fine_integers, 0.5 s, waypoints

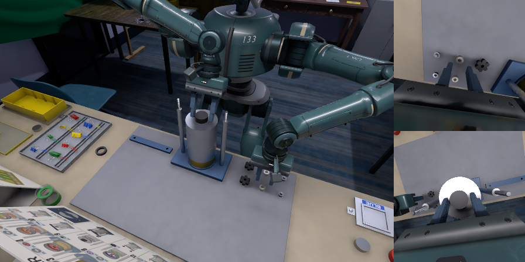R 384 4 231, 35 0 -94, 0 -100 0, 49. L 409 233 58, 0 0 -100, 0 -100 0, 32. Base. Camera 859 208 672, -64 -30 -70, -41 91 -2
38415,392,23071,-30917,35,-5523,4949,40873,23319,5758,31415,-35,-73,3239,0,0,0

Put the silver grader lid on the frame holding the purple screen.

38641,170,24673,-30897,-96,-5514,4190,40875,23316,5764,31415,-36,-73,3239,-3,6,0
